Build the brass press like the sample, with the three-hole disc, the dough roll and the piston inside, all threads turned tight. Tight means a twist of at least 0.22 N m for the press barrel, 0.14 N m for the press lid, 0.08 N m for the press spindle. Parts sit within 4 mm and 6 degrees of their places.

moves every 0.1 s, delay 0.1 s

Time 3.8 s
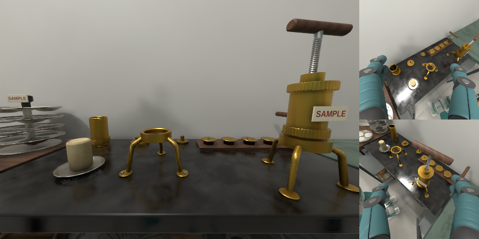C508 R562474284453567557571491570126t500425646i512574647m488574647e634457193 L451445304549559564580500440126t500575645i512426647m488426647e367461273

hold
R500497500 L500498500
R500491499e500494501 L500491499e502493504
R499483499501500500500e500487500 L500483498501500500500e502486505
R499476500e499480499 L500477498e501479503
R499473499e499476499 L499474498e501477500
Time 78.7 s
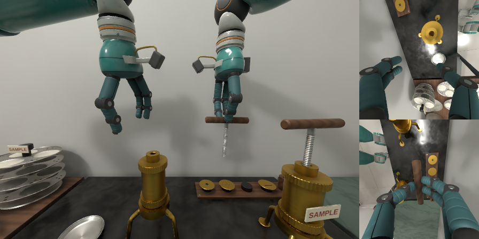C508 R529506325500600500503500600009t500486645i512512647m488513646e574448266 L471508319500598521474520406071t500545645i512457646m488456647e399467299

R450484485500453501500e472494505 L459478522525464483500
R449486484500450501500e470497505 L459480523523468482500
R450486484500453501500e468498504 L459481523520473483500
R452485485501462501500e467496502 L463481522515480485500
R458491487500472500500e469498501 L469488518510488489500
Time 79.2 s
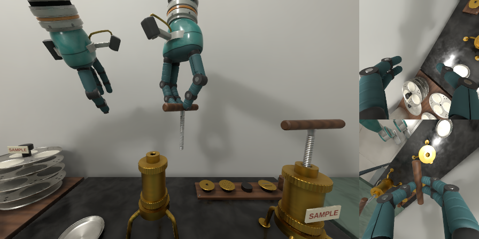C508 R499497316499600501424499565009t500486645i512512647m488513646e558445269 L446495334500577564545557431071t500545645i512457646m488456647e377459279

R470496491500482500500 L478493513507493493500
R481498494500490501500 L486497509504496496500
R491500497 L493499505502498498500
R497500499500499500500
hold
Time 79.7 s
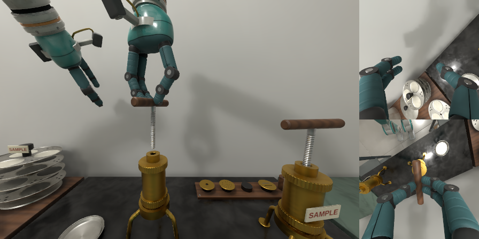C508 R487496312499600501410499544009t500486645i512512647m488513646e547445269 L437492339500571571557558442071t500545645i512457646m488456647e369455267

hold
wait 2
R500502499500500499500
R499503498501500498500
R498504498501500498500
R498504499501500498500
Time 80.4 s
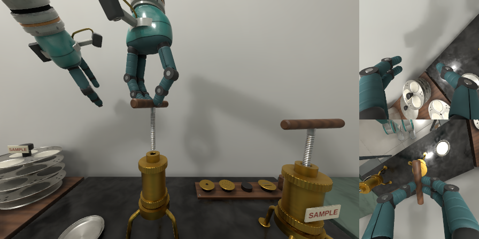C508 R486496312501600501410500544009t500486645i512512647m488513646e547445269 L437492339500571571557558442071t500545645i512457646m488456647e369455267

R499504500
R500503500
R500504500
R500504500
R500500500
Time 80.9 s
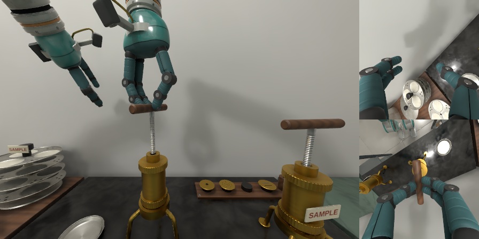C508 R486498312502600502410501544009t500486645i512512647m488513646e546445269 L437492339500571571557558442071t500545645i512457646m488456647e369455267

hold
hold
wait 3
R501500500500516500500
R501501500500533501500
R501501500500546501500
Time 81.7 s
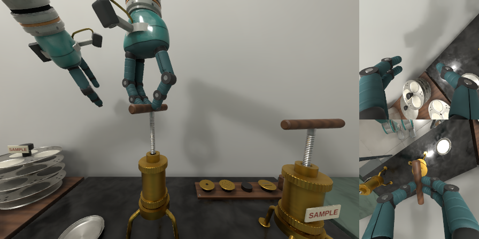C508 R486498312502600502415501552009t500486645i512512647m488513646e546445269 L437492339500571571557558442071t500545645i512457646m488456647e369455267

R501500500500554501500e500492497
R501500500501558501500
R501500500501558500500
R502500500500559500500e500491496
R502500499501559501500
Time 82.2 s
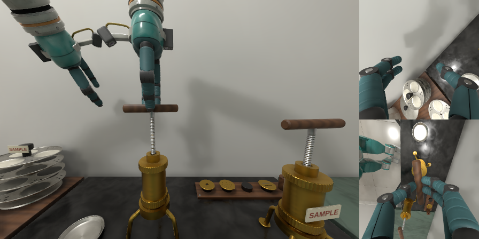C508 R486498312500600501485499599009t500486645i512512647m488513646e546442268 L437492339500571571557558442071t500545645i512457646m488456647e369455267

R502500499501558501500
R502500499501557500500e498489494
R501499499500549500500
R501499498500538500500
R501500498500522500500
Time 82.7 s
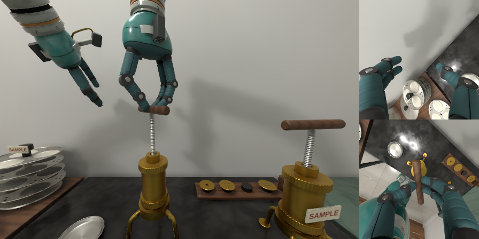C508 R486499312499600502584499554008t500487645i512512647m488513646e545437266 L437492339500571571557558442071t500545645i512457646m488456647e369455267

hold
hold
hold
hold
R501498498
hold
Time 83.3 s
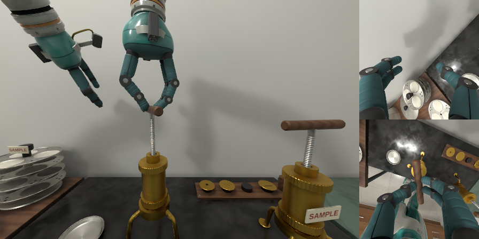C508 R486499312499600502593500537008t500487645i512512647m488513646e545436265 L437492339500571571557558442071t500545645i512457646m488456647e369455267

R500497499
Rt500511495i500490496m500492497
R500498499t500506498i500494498m500496499
R500501499t500498501i500499499m500501500
hold
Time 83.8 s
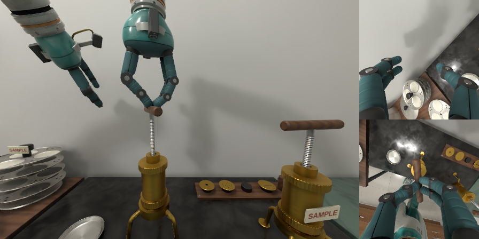C508 R487498312499600502593500537000t500492643i512508646m488509645e545436265 L437492339500571571557558442071t500545645i512457646m488456647e369455267

Rt500500501i500497499m500499500
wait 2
Rt500501500
R500502499500497500500m500498500
R499503499500484500500e500501501
R499505499499469500500
R499505499499456500500
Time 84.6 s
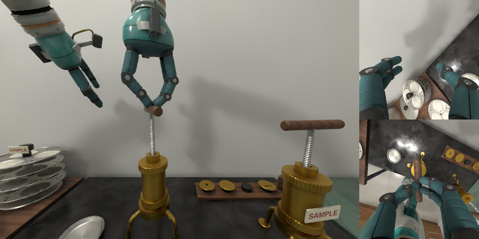C508 R487497312499600502591500541000t500492644i512508646m488509645e545436265 L437492339500571571557558442071t500545645i512457646m488456647e369455267

R499505499499447499500i500496499e502511505
R499505499499443499500e500510505
R499505498499442499500e500510505
R499505498499442499500e500511505
R499505498499442499500e500511505
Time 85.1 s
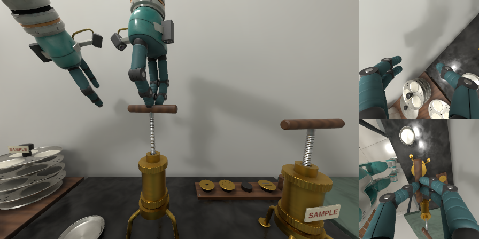C508 R486497312500600502517498599000t500492643i512509646m488509646e546440267 L437492339500571571557558442071t500545645i512457646m488456647e369455267

R500505498498442498500e500510504
R500505498499442498500e499509504
R500505498499446498500e501508503
R500505498499455499500e501506502
R500502498499472499500
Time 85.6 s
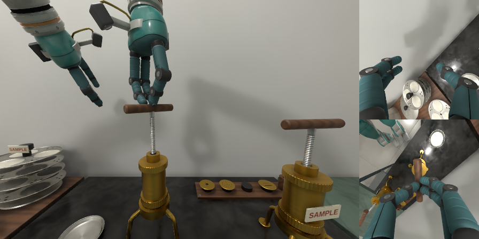C508 R486497312502600503424500565000t500492643i512509646m488509646e546444269 L437492339500571571557558442071t500545645i512457646m488456647e369454267

R501499498
R501497499
R500494499
R500495499500499500500t500501500m500498499
Rt500502500i500497499m500498499
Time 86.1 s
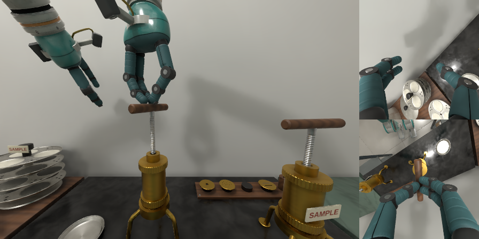C508 R486495312502600502411501545000t500492643i512507646m488508646e546444269 L437492339500571571557558442071t500545645i512457646m488456647e369454267

R500501500t500497502i500502501m500502501
Rt500501502i500499502m500498502
hold
Rt500499500i500503500m500502500 L500500500
R500500500t500488500i500514500m500512500
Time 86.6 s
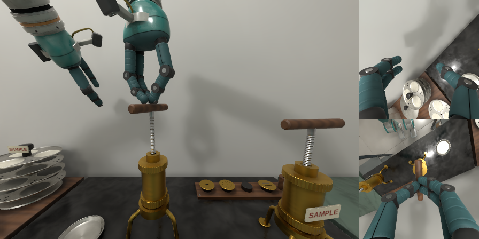C508 R486495311502600502410501544000t500492645i512506647m488507647e546444269 L437492339500571571557558442071t500545645i512457646m488456647e369454267

R500499500t500481500i500520500m500519500
hold
Ri500509500
R500498500
R500494500
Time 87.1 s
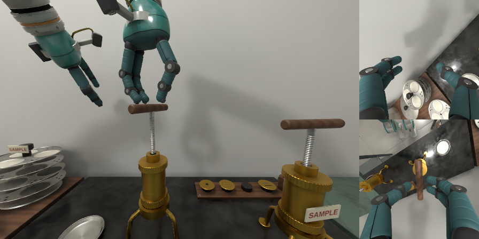C508 R486495311502600502410501544032t500475645i512524647m488524647e546443269 L437492339500571571557558442071t500545645i512457646m488456647e369454267

R500494500
hold
hold
hold
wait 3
R500507501499500501500
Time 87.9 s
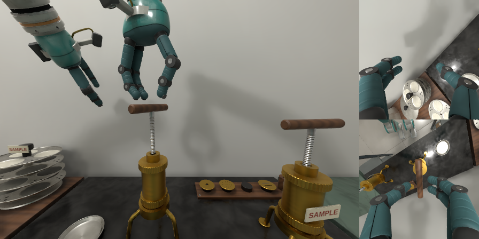C508 R486493311502600502410501544034t500474645i512525647m488525647e545443268 L437492339500571571557558442071t500545645i512457646m488456647e369455267

R500513502t500504500i500495500m500495500
R501514502499500501500t500505500m500494500
R500511501t500505500i500494500m500494500
R500507500t500505500i500494500m500494500
R500504500t500505500i500494500m500494500
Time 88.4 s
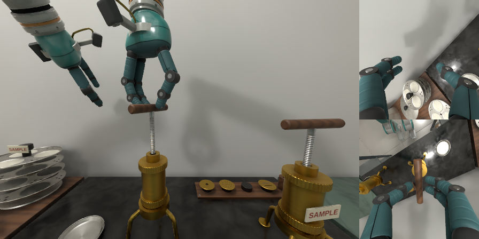C508 R486498312501600501410500544023t500479645i512520647m488519647e546446270 L437492339500571571557558442071t500545645i512457646m488456647e369455267

Rt500505500i500494500m500494500
Rt500505500i500494500m500494500
Rt500505500i500494500m500494500
Rt500503498i500497498m500496498
Rt500510495i500492496m500492496
Rt500516492i500488494m500488494
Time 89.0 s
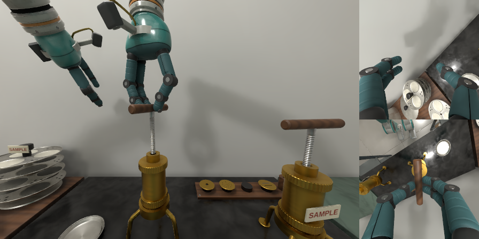C508 R486499312501600501410500544012t500484646i512514647m488513647e547446270 L437492339500571571557558442071t500545645i512457646m488456647e369455267

Rt500517492i500487494m500487494
Rt500516493i500487495
hold
Rm500487495
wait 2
R500499500500516500500
R500500500501533500500
R500500500501546500500e498491497
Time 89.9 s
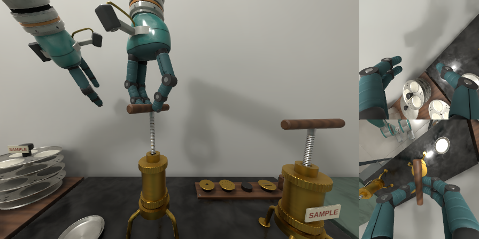C508 R486499312501600501419500558010t500485645i512513646m488513647e547446270 L437492339500571571557558442071t500545645i512457646m488456647e369454267

R500499500500554500500
R500499500500558500500
R500499500501559500500e498491497
R500499500501559499500
R500499500501559499500
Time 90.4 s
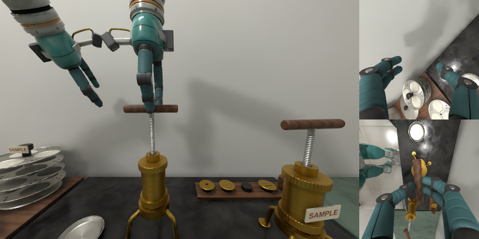C508 R486499312501600501507499600010t500485645i512513646m488513647e546442268 L437492339500571571557558442071t500545645i512457646m488456647e369455267

R500499500501559500500e497489495
R501499500501557500500
R500498500501549500500
R500498500500538500500
R500498500500521500500
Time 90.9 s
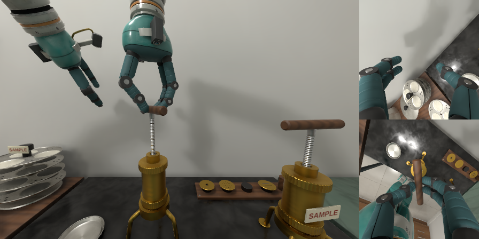C508 R486500312501600501587499549010t500485645i512513646m488513647e544438266 L437492339500571571557558442071t500545645i512457646m488456647e369455267

R500498500500507500500
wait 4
R500497500
R500496500
hold
hold
R499498501501500499500t500512495i500491496m500489496
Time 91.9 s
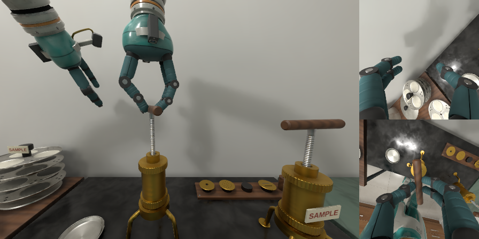C508 R486499312500600501593499538010t500485645i512512647m488513647e544438266 L437492339500571571557558442071t500545645i512457646m488456647e369455267

R498498502502500497500t500504499i500497499m500496499
R497498505502500495500t500499500i500501500m500501500
R497499508503500493500t500498500i500502500m500502500
R497501509503500491500t500496500i500504500m500504500
R497500510504500491500t500496500i500505500m500505500
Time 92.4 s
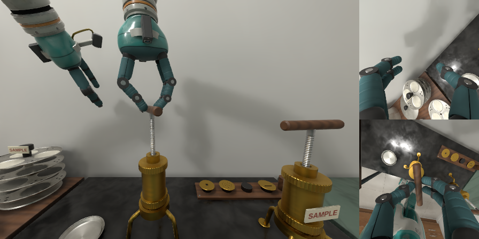C508 R486499315509600505592490538014t500483645i512514647m488514647e539438265 L437492339500571571557558442071t500545645i512457646m488456647e369455267

R498499510504500490500t500487500i500513500m500513500
R498498510504500490500t500477499i500520500m500520500
R497498509504500491500t500475499i500521500m500521500
R497499508504500492500t500487500i500515500
R499498506503500494500t500497500
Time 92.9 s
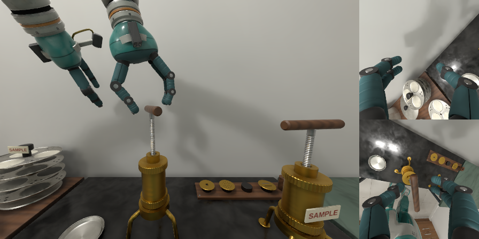C508 R485498320526596511589472536060t500458645i512535647m488536647e525441263 L437492339500571571557558442071t500545645i512457646m488456647e369455267

R501498504
R501499502501500499500t500502500
hold
hold
hold
hold
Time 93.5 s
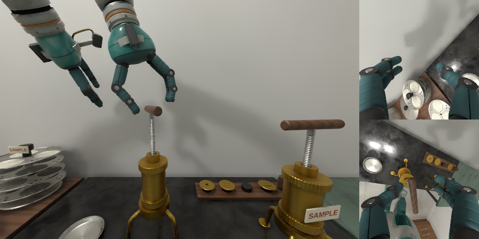C508 R485497322530594513588467535065t500458645i512540647m488540647e521442262 L437492339500571571557558442071t500545645i512457646m488456647e369455267

hold
R500501500
hold
R500501500
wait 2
R509499506
R519497511e510496503
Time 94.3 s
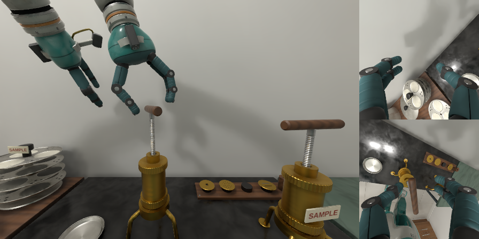C508 R485497322530594513588467535065t500458645i512540647m488540647e521442263 L437492339500571571557558442071t500545645i512457646m488456647e369455267

R526498511e516492504
R528499507
R532500496
R534500483
R525500467
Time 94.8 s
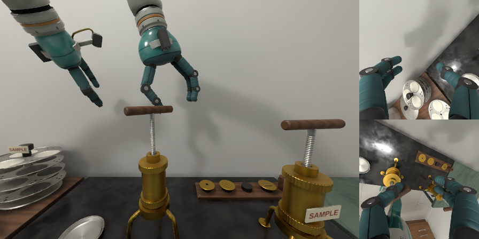C508 R500497324530594514588467535065t500458645i512540647m488540647e533437264 L437492339500571571557558442071t500545645i512457646m488456647e369455267

R509500456500500499500e528474488
R485501458e501482489
R465502469e477493493
R454502492e460509500
R455503515e453523504
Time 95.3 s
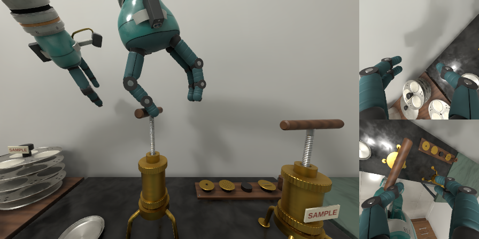C508 R495497306531594514587466535064t500459645i512540647m488540647e540427260 L437492339500571571557558442071t500545645i512457646m488456647e369455267

R472503534e459531507
R491501544e468533507
R515502540500500501500e491524509
R534500530e516507509
R543499512e538488506
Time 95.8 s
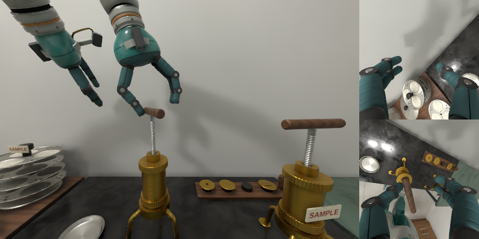C508 R490498323531594513587467535065t500458645i512540647m488540647e523441263 L437492339500571571557558442071t500545645i512457646m488456647e370455267

R542501490e549476501
R531500472e545469493
R514500457
R491501455
R469500465
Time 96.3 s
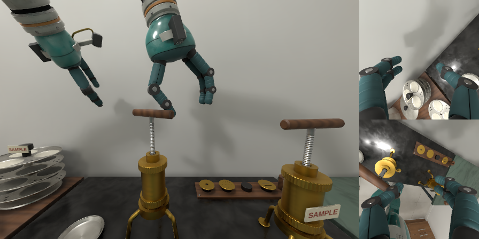C508 R504499312530594514588467535064t500458645i512540647m488540647e544429262 L437492339500571571557558442071t500545645i512457646m488456647e369454267

R457502486499500499500
R454503510
R465503529
R487502542
R510501543
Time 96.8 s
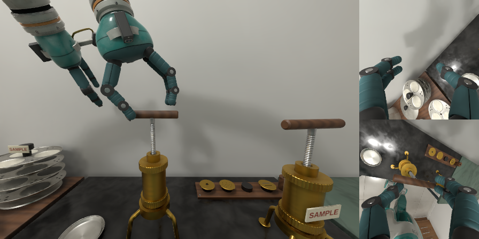C508 R485499314531594513587467535064t500459645i512540647m488540647e527435262 L437492339500571571557558442071t500545645i512457646m488456647e370455267

R531501533501500501500e511508507
R543500517e533489506
R542500494e546475500
R534501475
R516499460
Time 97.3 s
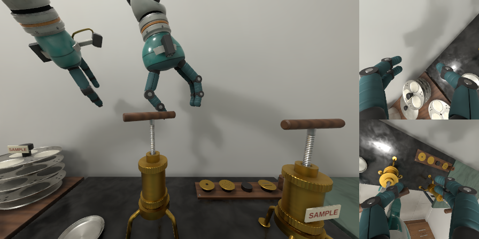C508 R502500322530594513588467535065t500458645i512540647m488540647e535437264 L437492339500571571557558442071t500545645i512457646m488456647e369455267

R496500454
R473502463
R458502481499500499500
R454502505e453515501
R462502527
